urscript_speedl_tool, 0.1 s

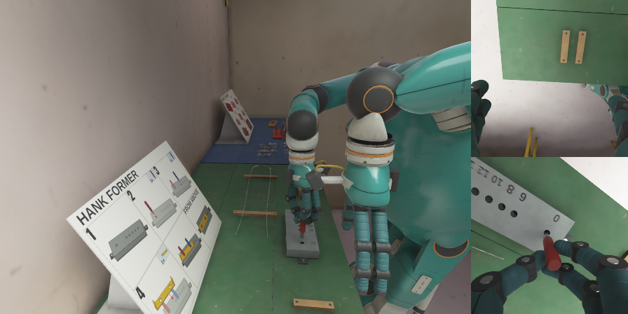R 153 393 643, 2 100 -6, 46 -7 -89, 0, tips 0 -10 144, 12 13 146, -12 -3 143. L 181 291 383, 1 100 -1, 14 0 99, 126, tips 0 75 145, 12 -74 147, -12 -74 147. Base. Camera 494, -1 33 94, 100 3 0

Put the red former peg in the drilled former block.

speedl(in_tool([-0.002, 0.006, 0.024, 0.00, 0.00, 0.00]), a=5) # right
rq_move(255) # right
set_thumb([0.000, 0.000, 0.000]) # right
set_index([0.000, 0.000, 0.000]) # right
set_middle([0.000, 0.000, 0.000]) # right
speedl(in_tool([0.000, 0.000, 0.000, 0.00, 0.00, 0.00]), a=5) # left
rq_move(0) # left
set_thumb([0.000, 0.000, 0.000]) # left
set_index([0.000, 0.000, 0.000]) # left
set_middle([0.000, 0.000, 0.000]) # left
set_base([0.000, 0.000, 0.00])
